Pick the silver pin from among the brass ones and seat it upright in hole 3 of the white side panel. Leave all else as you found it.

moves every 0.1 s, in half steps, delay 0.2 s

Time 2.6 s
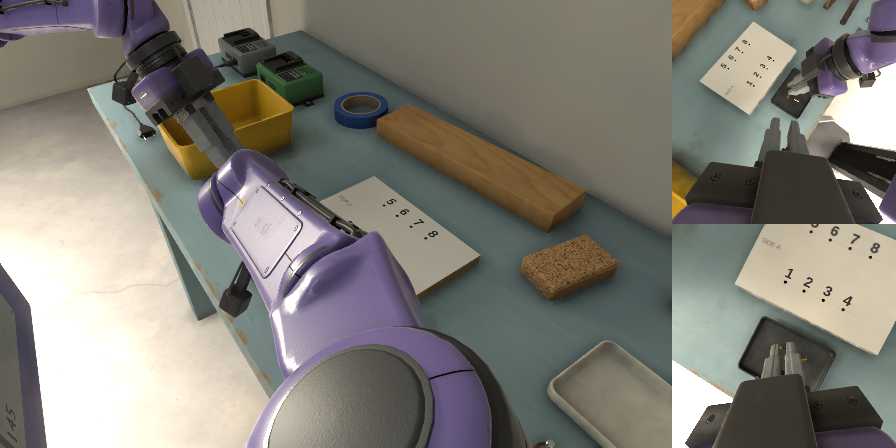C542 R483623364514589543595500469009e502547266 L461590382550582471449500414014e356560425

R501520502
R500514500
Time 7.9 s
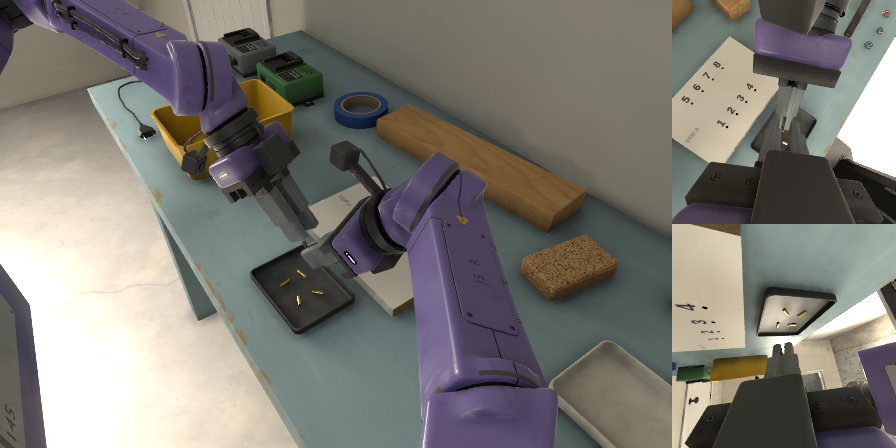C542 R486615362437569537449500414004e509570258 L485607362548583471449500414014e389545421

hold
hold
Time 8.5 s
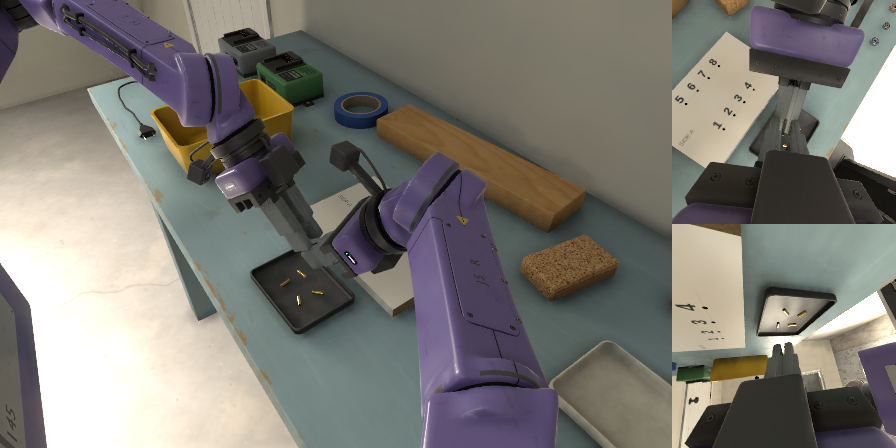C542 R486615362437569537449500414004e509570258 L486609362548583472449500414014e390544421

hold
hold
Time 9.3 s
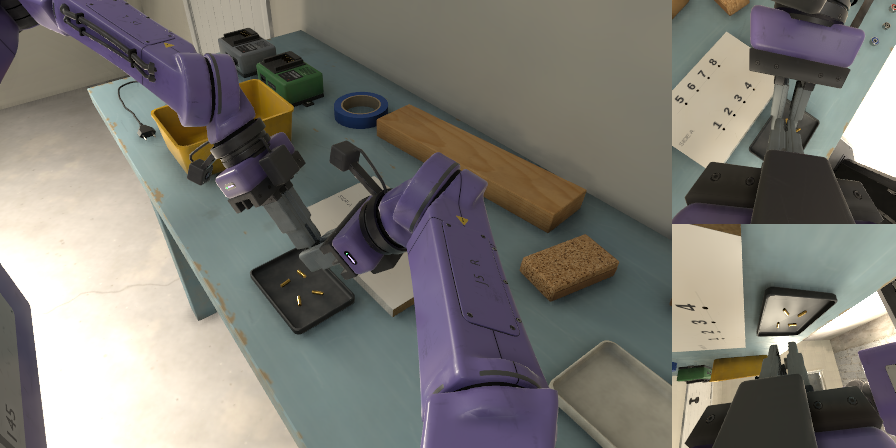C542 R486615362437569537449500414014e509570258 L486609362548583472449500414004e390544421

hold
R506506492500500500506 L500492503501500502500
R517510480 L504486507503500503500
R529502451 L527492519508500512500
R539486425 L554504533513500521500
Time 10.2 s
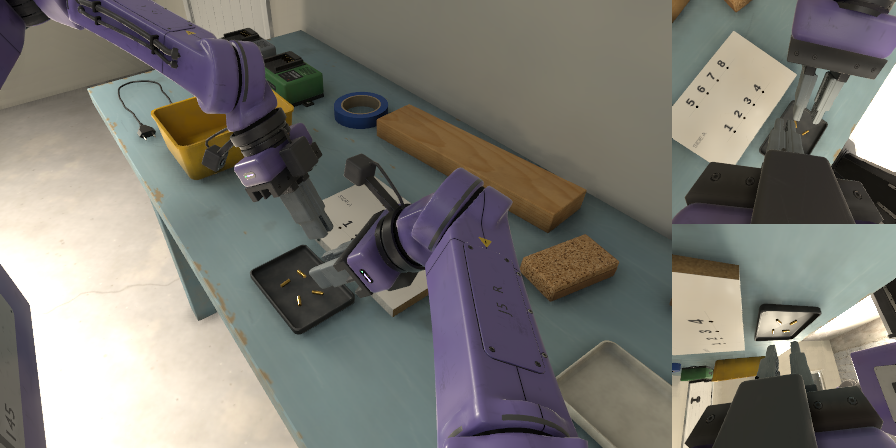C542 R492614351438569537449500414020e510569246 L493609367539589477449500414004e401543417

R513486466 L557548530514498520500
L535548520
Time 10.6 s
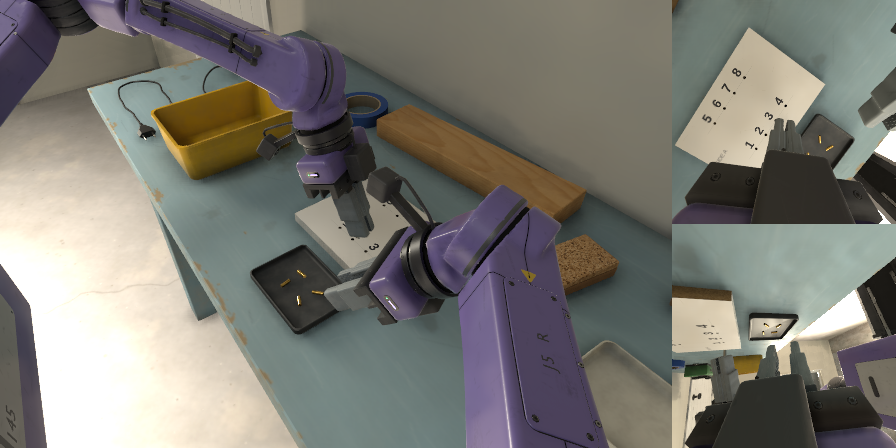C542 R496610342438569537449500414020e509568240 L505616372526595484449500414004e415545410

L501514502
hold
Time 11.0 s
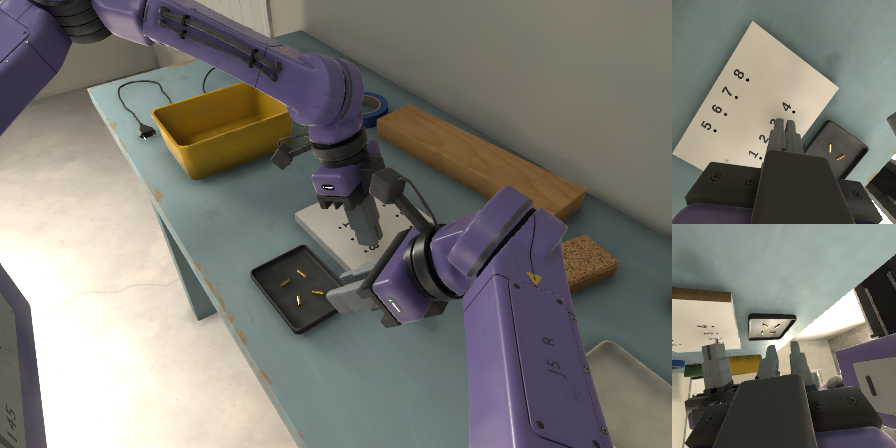C542 R496610341437569537449500414020e509568240 L506620373525596486449500414004e416546410

hold
hold
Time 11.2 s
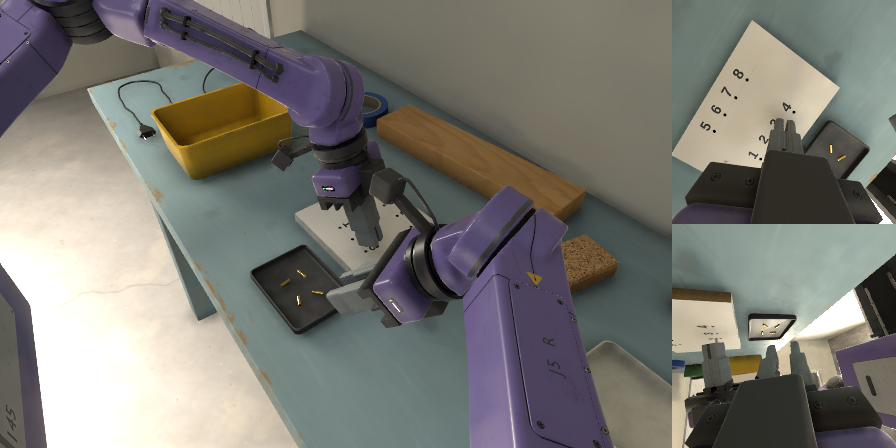C542 R496610341437569537449500414020e509568240 L506621373525596486449500414004e416546410

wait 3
L500504500
L500508500501500502500
L499512498
L499512498
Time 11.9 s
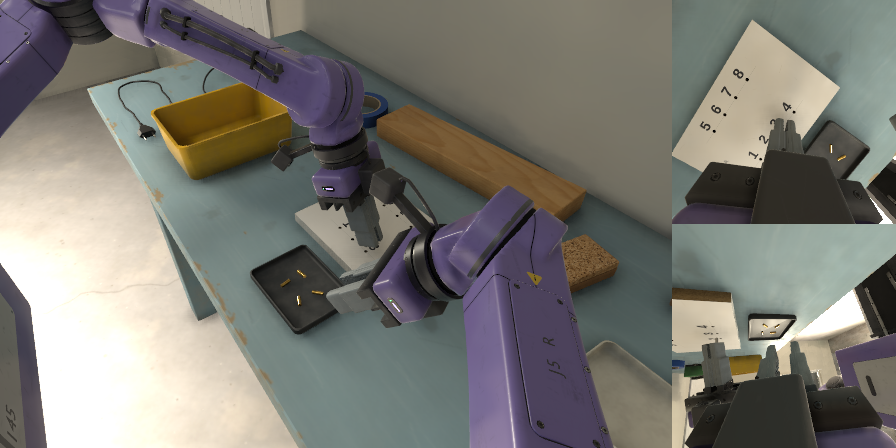C542 R496610341437569537449500414020e509568240 L506621373525596486449500414004e416546410

L499510498
hold
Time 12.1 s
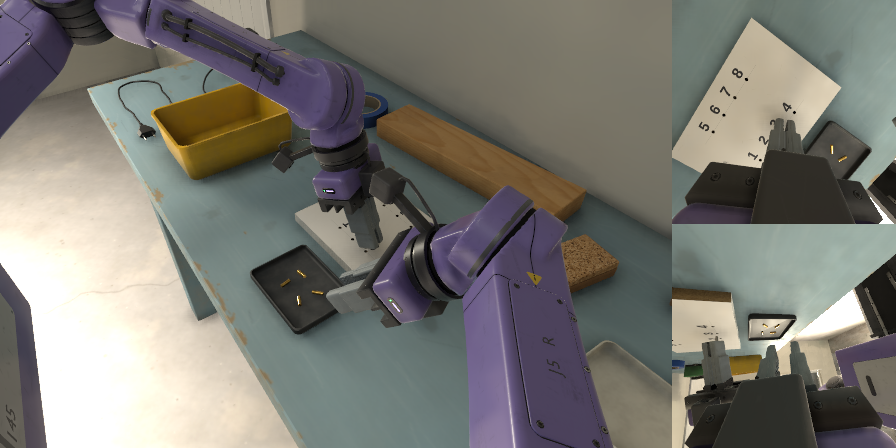C542 R496610341437569537449500414020e509568240 L506622373524596486449500414004e417546410

L500506500
L500506500
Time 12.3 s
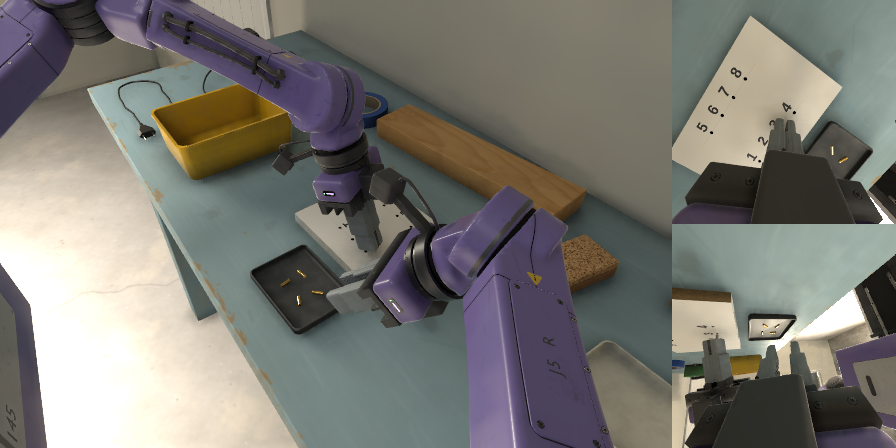C542 R496610341437569537449500414020e509568240 L506622373524596486449500414004e417546409

L500508500
L500508500
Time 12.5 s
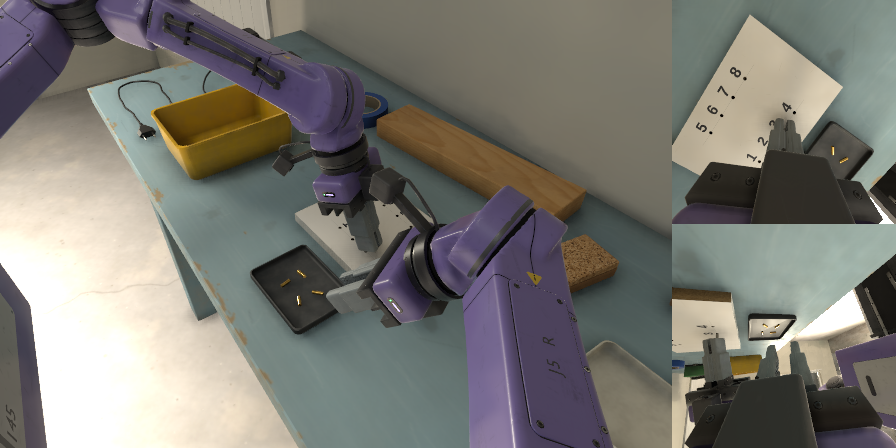C542 R496610341437569537449500414020e509568240 L506623373524596486449500414004e417547409

hold
hold
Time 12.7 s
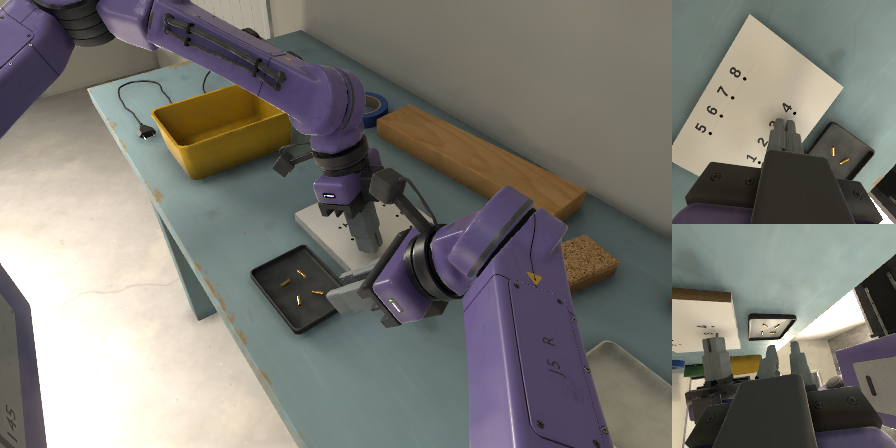C542 R496610341437569537449500414020e509568240 L506623373524596486449500414004e417547409

hold
L500500500
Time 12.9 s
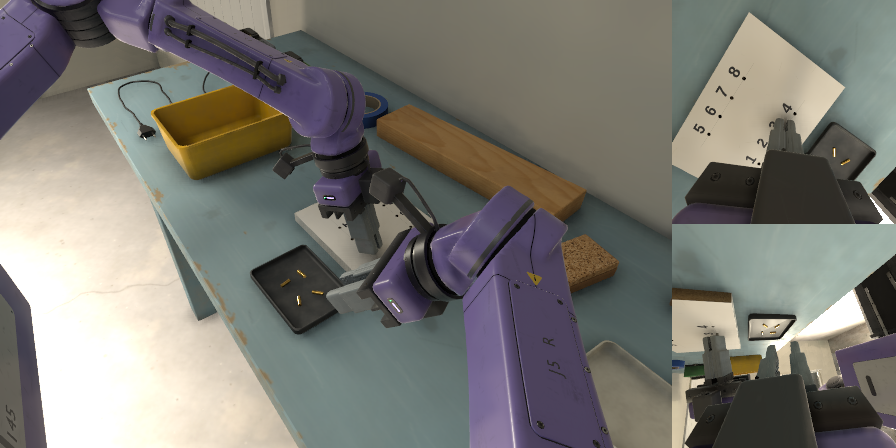C542 R496610341437569537449500414020e509568240 L506624373524596486449500414004e418547409

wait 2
L500502500
L500506500
L500510500
L500512500
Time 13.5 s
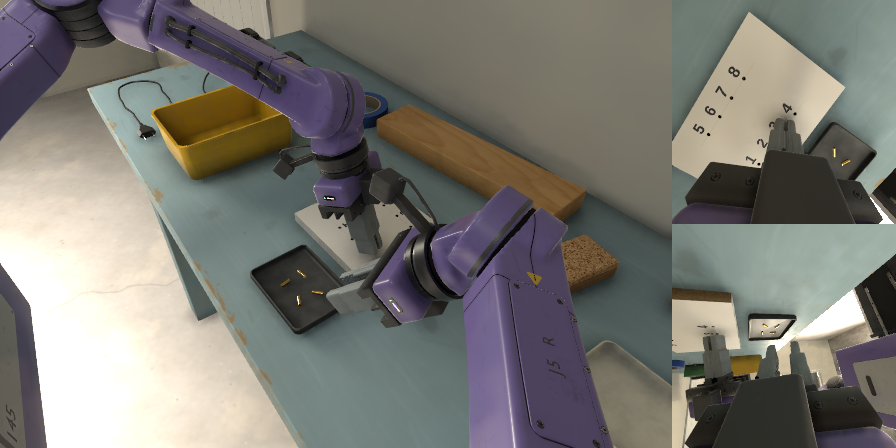C542 R496610341437569537449500414020e509568240 L506624373524596486449500414004e418547410

hold
hold
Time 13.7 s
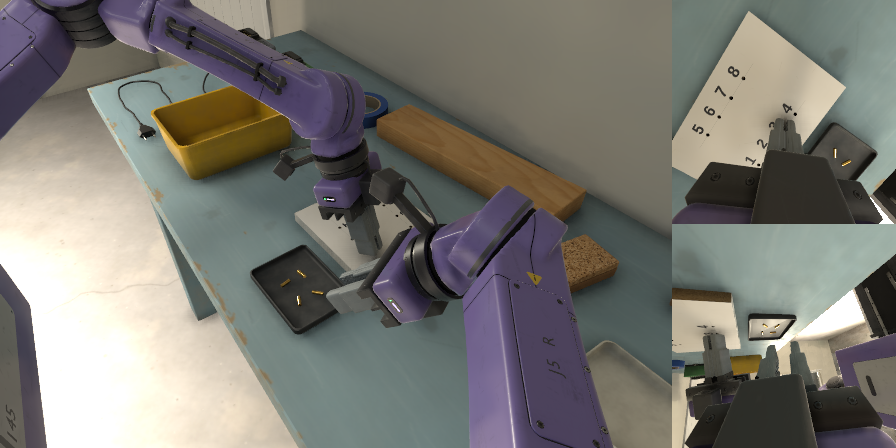C542 R496610341437569537449500414020e509568240 L506625373524596486449500414004e418547409

hold
L500504500501500502510
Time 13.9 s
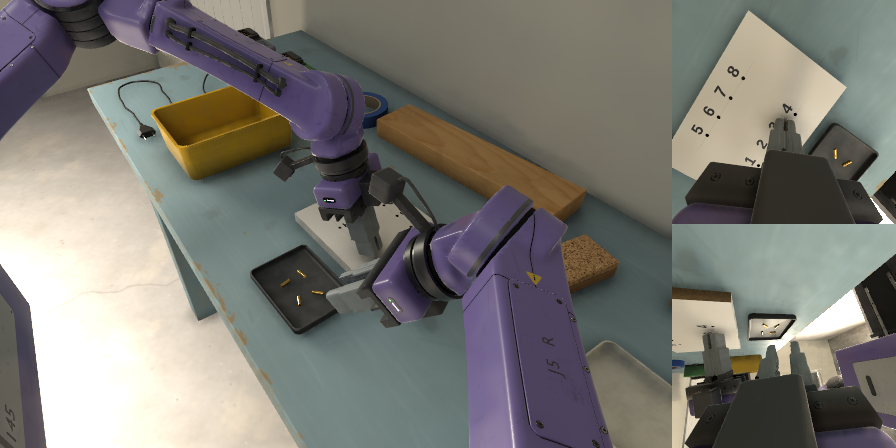C542 R496610341437569537449500414020e509568240 L506625373524596486449500414004e418547410

L500502500
L500498500500500500500
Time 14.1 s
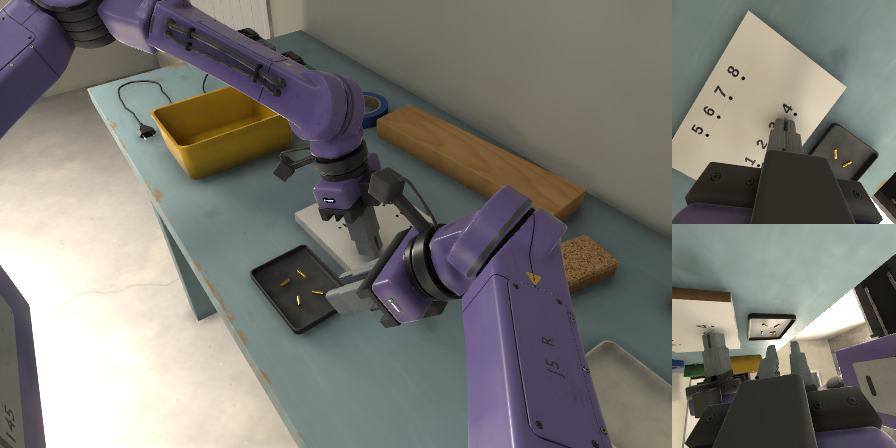C542 R496610341437569537449500414020e509568240 L506625373524596486449500414004e418547409

hold
hold
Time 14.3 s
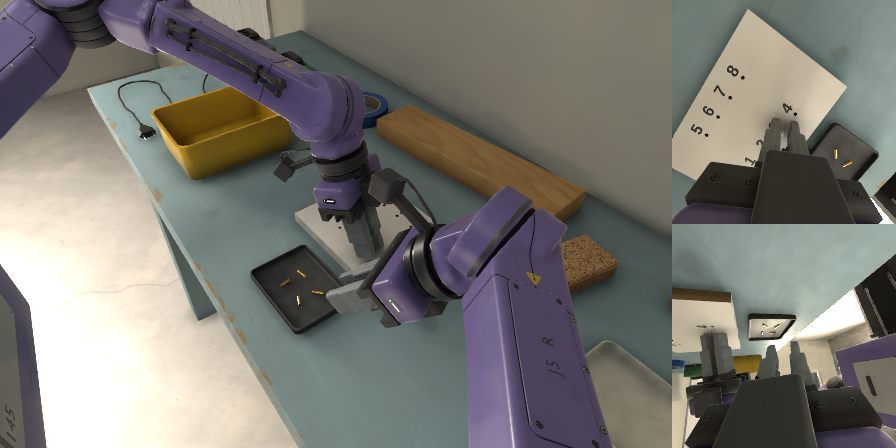C542 R496610341437569537449500414020e509568240 L506625373524596486449500414014e418547409

hold
hold
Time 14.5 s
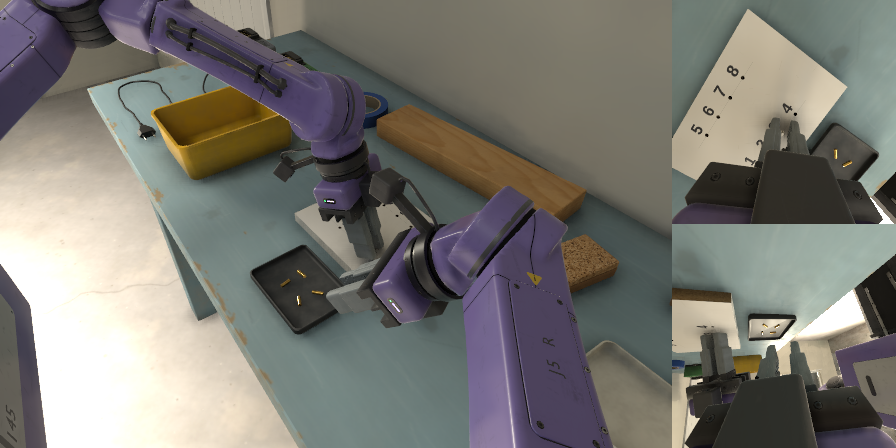C542 R496610341437569537449500414020e509568240 L506625373524596486449500414014e418547409

hold
L500488500500500500516
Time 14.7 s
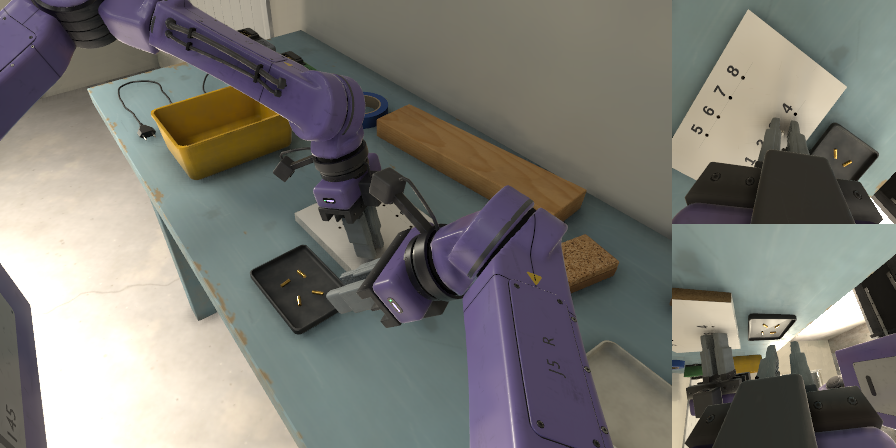C542 R496610341437569537449500414020e509568240 L506625373524596486449500414014e418547409

L498472501
L491450505e481486506
L481432511
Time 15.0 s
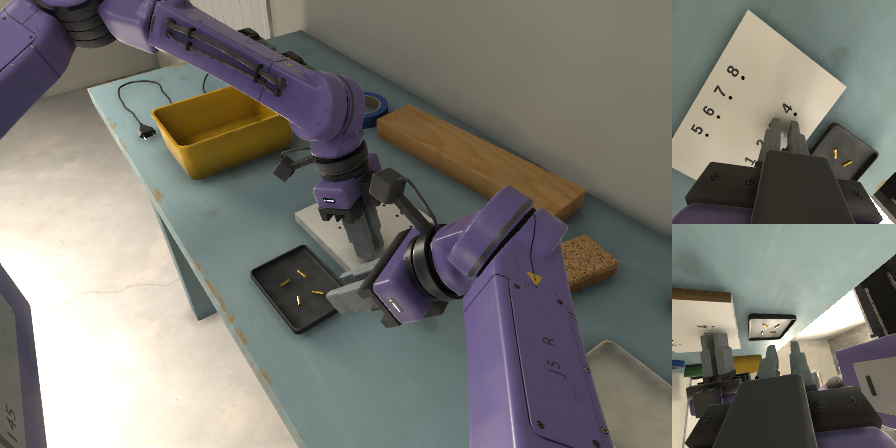C542 R496610341437569537449500414020e509568240 L506624373524596486449500414029e417547409

L464424520
L451424529
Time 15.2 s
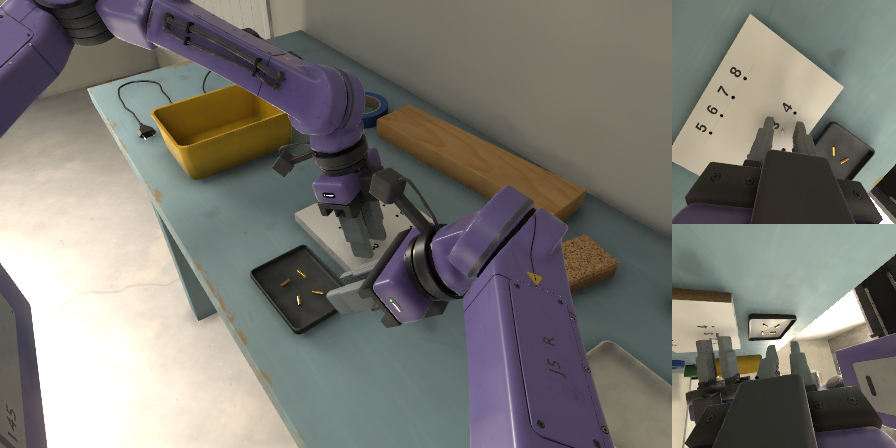C542 R496610341437569537449500414020e509568240 L505621373524596486449500414030e416545410

L443432532
L445440531
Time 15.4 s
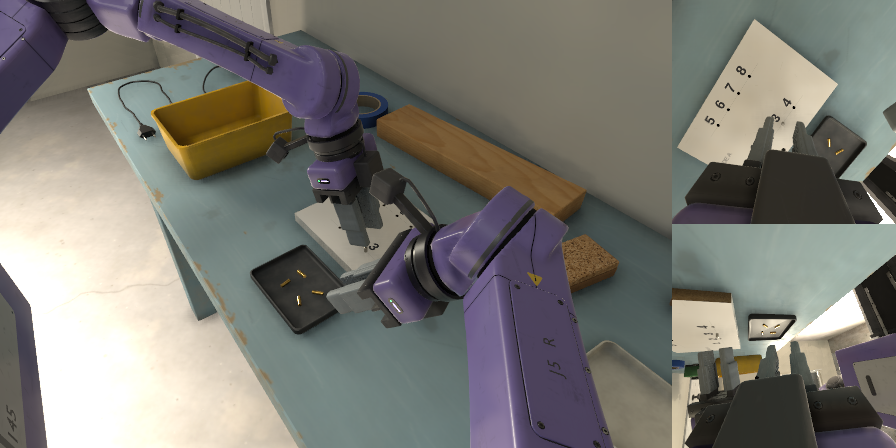C542 R496610341437569537449500414020e509568240 L503615375524596486449500414030e411543411

L457456523
L472470516
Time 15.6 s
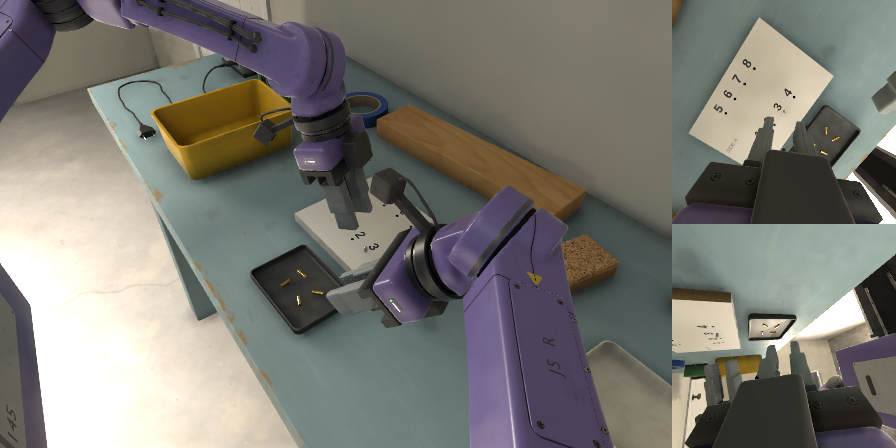C542 R496610341437569537449500414020e509568240 L499610377525596486449501414030e406541413

L484486509
hold
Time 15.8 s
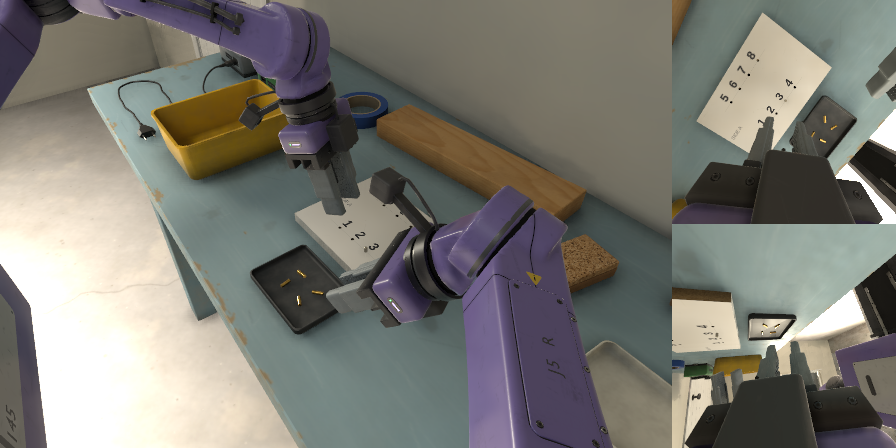C542 R496610341437569537449500414020e509568240 L495606379525596486449501414030e403540414

hold
hold
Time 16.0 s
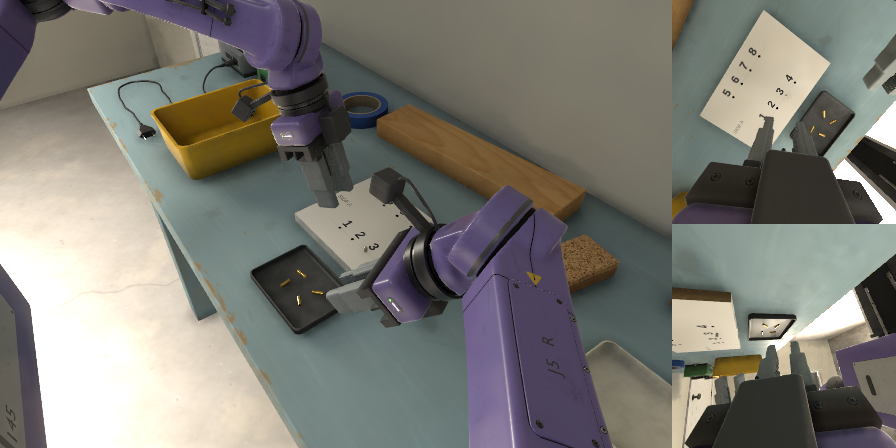C542 R496610341437569537449500414020e509568240 L494605380524596486449501414030e402540414

hold
hold
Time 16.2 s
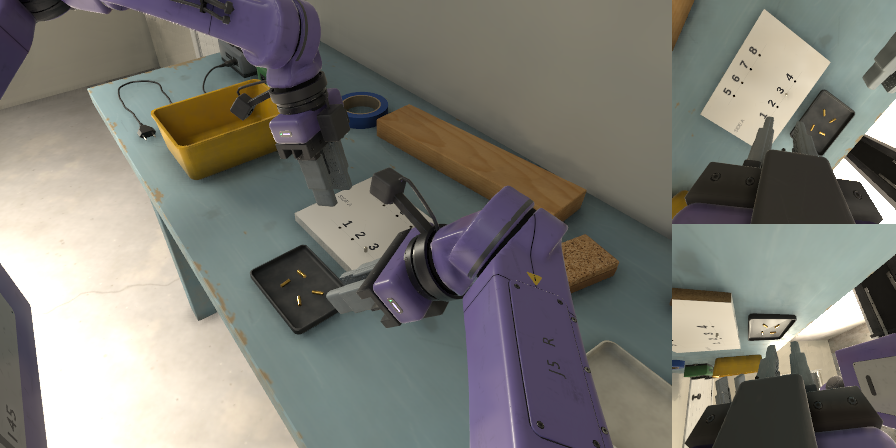C542 R496610341437569537449500414020e509568240 L494605380524596486449500414030e402540414

hold
hold
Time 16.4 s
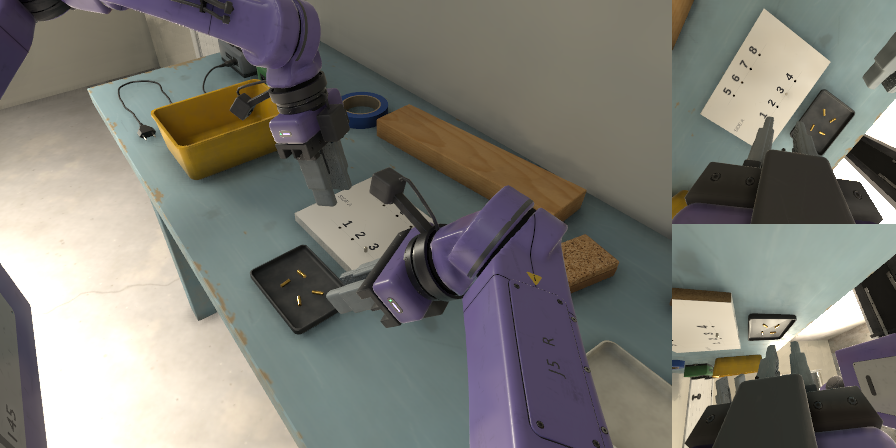C542 R496610341437569537449500414020e509568240 L494605380524596486449500414030e402540414

hold
hold
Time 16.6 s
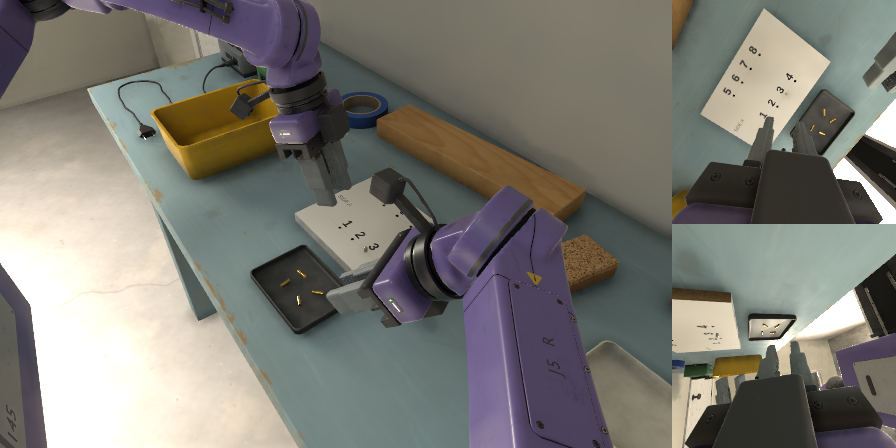C542 R496610341437569537449500414020e509568240 L494605380524596486449500414030e402540414

hold
hold
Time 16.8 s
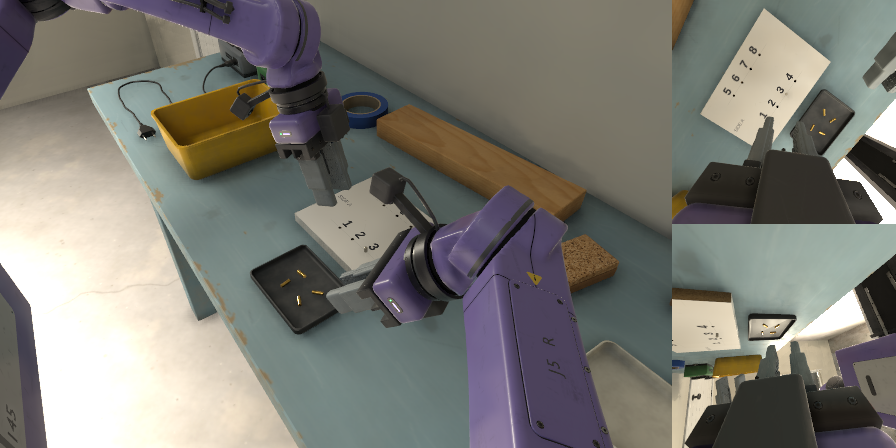C542 R496610341437569537449500414020e509568240 L494605380524596486449500414030e402540414

done
